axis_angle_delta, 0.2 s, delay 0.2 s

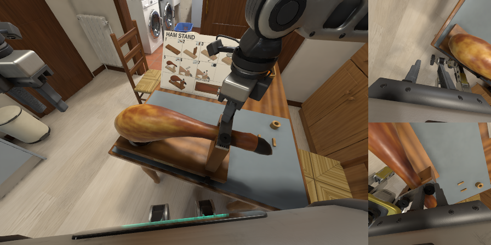R 319 -143 1017, 0 0 -100, 75 -66 0, 25. L 359 301 1042, 0 1 -100, -4 -100 -1, 44. Base. Head -5 53. Camera 114 -7 1265, 60 -5 -80, -9 -100 0

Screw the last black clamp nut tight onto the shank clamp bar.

right position: 0.0 0.0 0.0; rotation: 0.00 0.00 -1.00 51.6; gripper: 0.0
left position: 0.0 0.0 0.0
base: 0.0 0.0 0.0
